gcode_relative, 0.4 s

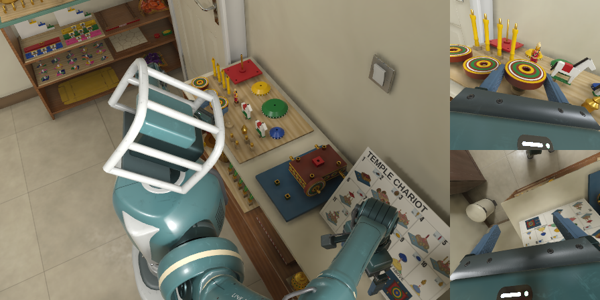R 392 -276 345, 0 0 -100, 0 100 0, 110. L 303 652 55, 86 50 -12, 50 -86 0, 78. Base. Camera 60 -592 1238, 13 64 -76, 95 -30 -9

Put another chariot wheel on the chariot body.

T2 G91 G1 X36.1 Y-58.7 Z67.0 A-12.4 B7.0 C5.4 S70.2
